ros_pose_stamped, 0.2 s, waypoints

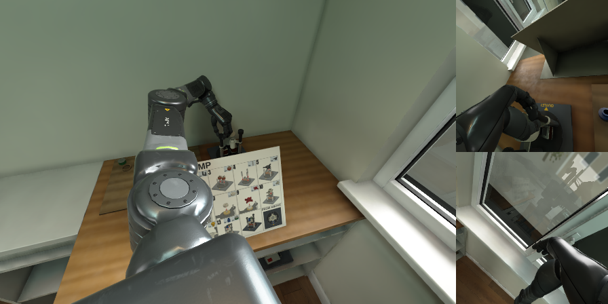R 441 -210 1308, 0 0 -100, 100 0 0, 96, tips 15 -12 123, 21 106 124, 4 106 125, -13 107 122, -28 104 102. L 279 697 1007, 0 0 -100, -54 84 -1, 17, tips 15 -31 124, 24 -64 125, 6 -63 125, -10 -42 56, -22 -42 51. Base. Head 65 41. Camera 26 80 1484, 32 69 -65, 91 -42 0
right_pose: {position: {x: 0.4413, y: -0.2105, z: 1.3085}, orientation: {x: 0.707, y: 0.707, z: -0.001, w: 0.001}}
right_gripper: {position: 0.0960}
right_thumb: {thumb_x: 0.0150, thumb_y: -0.0120, thumb_z: 0.1231}
right_index: {index_x: 0.0211, index_y: 0.1056, index_z: 0.1242}
right_middle: {middle_x: 0.0040, middle_y: 0.1063, middle_z: 0.1253}
right_ring: {ring_x: -0.0125, ring_y: 0.1067, ring_z: 0.1216}
right_little: {little_x: -0.0281, little_y: 0.1044, little_z: 0.1022}
left_pose: {position: {x: 0.2791, y: 0.6973, z: 1.0074}, orientation: {x: -0.281, y: 0.960, z: -0.003, w: 0.002}}
left_gripper: {position: 0.0172}
left_thumb: {thumb_x: 0.0153, thumb_y: -0.0308, thumb_z: 0.1240}
left_index: {index_x: 0.0241, index_y: -0.0635, index_z: 0.1254}
left_middle: {middle_x: 0.0058, middle_y: -0.0626, middle_z: 0.1251}
left_ring: {ring_x: -0.0100, ring_y: -0.0425, ring_z: 0.0560}
left_little: {little_x: -0.0218, little_y: -0.0417, little_z: 0.0509}
base: {forward: 0.0000, left: 0.0000, turn_left: 0.000}
head: {pan: 1.136, tilt: 0.712}

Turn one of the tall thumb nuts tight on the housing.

right_pose: {position: {x: 0.4421, y: -0.2108, z: 1.3081}, orientation: {x: 0.707, y: 0.707, z: -0.001, w: 0.000}}
left_pose: {position: {x: 0.2800, y: 0.6965, z: 1.0078}, orientation: {x: -0.227, y: 0.974, z: -0.003, w: 0.001}}
left_gripper: {position: 0.0025}
left_thumb: {thumb_x: 0.0162, thumb_y: -0.0567, thumb_z: 0.1140}
left_index: {index_x: 0.0213, index_y: -0.0496, index_z: 0.1205}
left_middle: {middle_x: 0.0056, middle_y: -0.0508, middle_z: 0.1192}
left_ring: {ring_x: -0.0101, ring_y: -0.0427, ring_z: 0.0560}
left_little: {little_x: -0.0214, little_y: -0.0417, little_z: 0.0508}
base: {forward: -0.0001, left: -0.0002, turn_left: 0.000}
